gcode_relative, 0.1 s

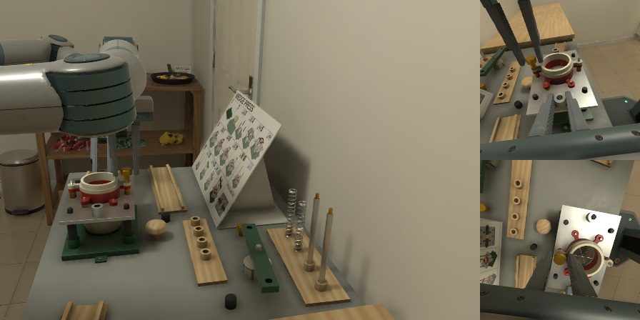R 521 -1 960, 0 0 -100, -100 -3 0, 35. L 462 101 916, 0 -82 -57, -100 0 0, 24. Base. Camera 536 -932 1326, 25 90 -35, 97 -25 4

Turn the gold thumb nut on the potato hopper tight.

T1 G91 G1 X0.8 Y0.2 Z0.2 A-0.1 B0.0 C11.8 S34.7
T2 G91 G1 X0.0 Y0.0 Z0.0 A0.0 B0.0 C0.0 S15.1
